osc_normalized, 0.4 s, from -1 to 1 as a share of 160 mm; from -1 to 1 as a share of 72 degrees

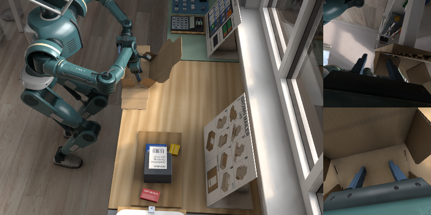R 454 1 17, 24 2 -97, 9 -100 0, 65. L 348 135 28, 7 -93 -35, 100 7 0, 56. Base. Camera 696 -1431 1417, -5 65 -75, 99 10 2

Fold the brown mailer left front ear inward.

[0.000, 0.000, 0.000, 0.000, 0.000, 0.000, -0.19, 0.052, -0.176, -0.001, 0.000, 0.000, 0.000, 0.60, 0.000, 0.000, 0.000]
